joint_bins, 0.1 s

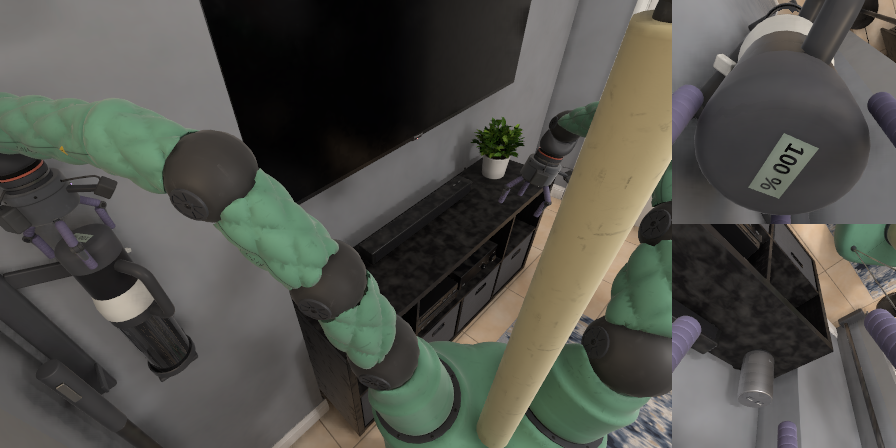R joints 7 32 9 83 -5 58 -132, 580 -216 445, -3 28 -96, -79 -59 -15, 102. L joints 75 1 2 64 -3 93 59, 132 692 732, 3 -1 -100, -71 -71 -1, 102. Torso joints 392. Camera -267 176 1116, 75 13 -64, 8 -99 -11

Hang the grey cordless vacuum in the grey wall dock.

128 128 128 128 128 128 128 254 128 127 125 124 128 136 127 255 128
